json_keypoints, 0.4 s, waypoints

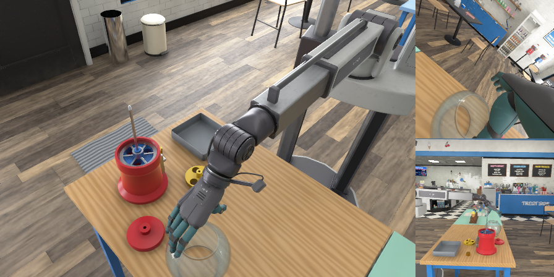R 835 -177 196, 0 0 -100, 97 -23 0, 93, tips 13 -35 109, 21 127 102, 4 124 108, -12 115 111, -32 106 95. Base. Camera 1153 -5 835, -65 -34 -68, -49 87 3
{"arm": {"points": [834.5, -177.0, 316.2, 779.7, -163.8, 196.1, 889.8, -190.0, 196.3], "thumb": [13.1, -34.9, 108.5], "index": [20.6, 126.9, 102.3], "middle": [3.5, 124.3, 108.0], "ring": [-11.7, 114.6, 110.5], "little": [-31.6, 105.8, 94.5]}, "base": [0.0, 0.0, 0.000]}

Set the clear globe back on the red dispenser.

{"arm": {"points": [834.0, -176.8, 307.9, 779.3, -163.5, 187.7, 889.3, -189.7, 188.0], "thumb": [14.8, -33.6, 107.2], "index": [21.4, 124.8, 104.1], "middle": [4.0, 125.0, 109.4], "ring": [-12.5, 124.3, 106.5], "little": [-29.5, 118.0, 84.5]}}
